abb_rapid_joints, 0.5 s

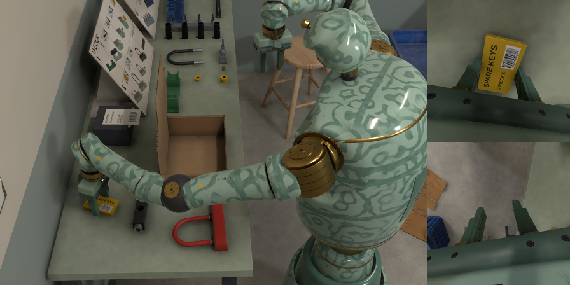R joints 106 65 -85 124 -122 120 -116, 400 -281 1033, 0 0 -100, 71 71 1, 45. L joints 74 27 -49 44 91 -113 57, 635 342 862, 0 0 -100, -19 98 0, 53. Torso joints 298. Base. Camera -182 1116 2058, 37 -65 -67, -87 -49 -1
T_ROB_R: MoveAbsJ [106.2,65.2,-85.5,124.2,-122.2,120.1,-116.3], vmax, fine, tool0;
T_ROB_R: g_MoveTo 44.9;
T_ROB_L: MoveAbsJ [74.0,26.5,-48.7,44.1,90.9,-113.3,56.8], vmax, fine, tool0;
T_ROB_L: g_MoveTo 53.1;
Set_torso [298.0];
Set_base [0.0,0.0,0.0];

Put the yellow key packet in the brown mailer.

T_ROB_R: MoveAbsJ [106.3,65.3,-85.5,124.2,-122.1,120.1,-116.3], vmax, fine, tool0;
T_ROB_L: MoveAbsJ [76.3,28.8,-47.6,49.8,97.0,-122.3,64.0], vmax, fine, tool0;
T_ROB_L: g_MoveTo 43.6;
Set_base [0.0,0.3,0.0];
